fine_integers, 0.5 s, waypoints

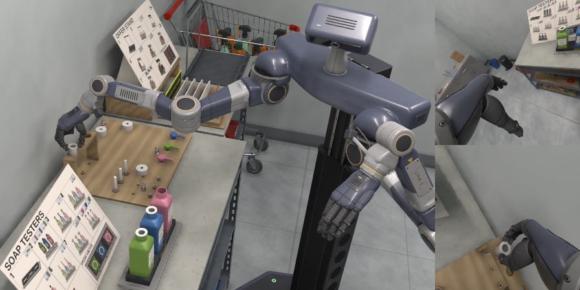R 634 -543 175, 0 0 -100, 94 -34 0, 27, tips 15 24 124, 24 65 126, 7 66 125, -10 40 64, -21 39 58. L 349 350 381, 0 0 -100, -100 0 0, 96, tips 15 12 123, 21 -106 124, 4 -106 125, -13 -107 122, -28 -104 102. Base. Camera 1238 943 1286, -52 -63 -57, -80 60 6
63368,-54336,17456,-25679,-18061,-24,2685,1521,2389,12419,2358,6544,12555,674,6603,12541,-978,3990,6379,-2115,3882,5768,34874,35023,38077,22195,-22187,-14,9600,1503,1199,12309,2110,-10565,12424,399,-10618,12530,-1255,-10691,12154,-2815,-10436,10223,0,0,0

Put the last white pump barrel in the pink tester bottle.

63374,-54313,19178,-25677,-18063,-25,1219,1594,3128,12240,2367,6221,12449,654,6091,12378,-967,4088,5916,-2065,3963,5311,34878,35033,38075,22186,-22178,-8,9600,1503,1199,12309,2110,-10565,12424,399,-10618,12530,-1255,-10691,12154,-2815,-10436,10223,8,1,0
